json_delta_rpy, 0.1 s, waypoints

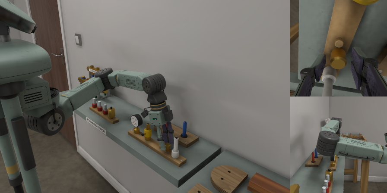R 549 -346 50, 5 -25 -97, 98 20 0, 44. Camera -35 -783 542, 67 64 -37, 69 -72 1

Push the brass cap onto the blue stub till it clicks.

{"arm": {"position": {"x": 0.1, "y": -2.2, "z": -9.0}, "rotation": {"roll": -0.1, "pitch": -0.1, "yaw": 0.0}}}
